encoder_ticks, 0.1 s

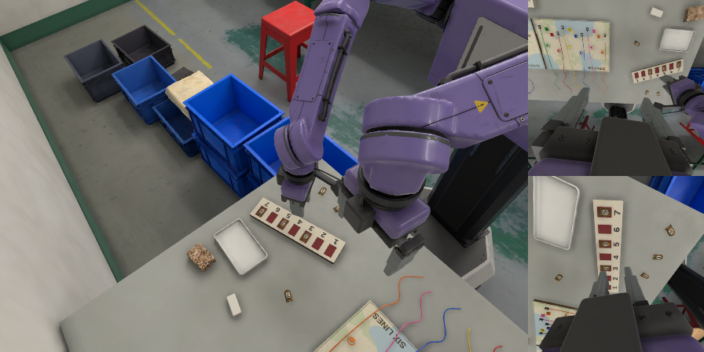R joints 122 -1 33 72 -13 -70 108, 576 -56 100, -1 0 -100, -78 -62 1, 31. L joints 145 -4 13 66 24 -95 42, 585 147 310, 0 0 -100, 0 -100 0, 94. Torso joints 694. Camera 785 286 770, -21 -55 -81, -87 48 -10
3432,2038,2423,2862,1903,1255,3276,31,3699,2006,2192,2794,2326,964,2526,94,694

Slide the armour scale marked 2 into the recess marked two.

3346,1956,2387,2770,1921,1302,3366,31,3699,2006,2192,2794,2326,963,2526,94,694
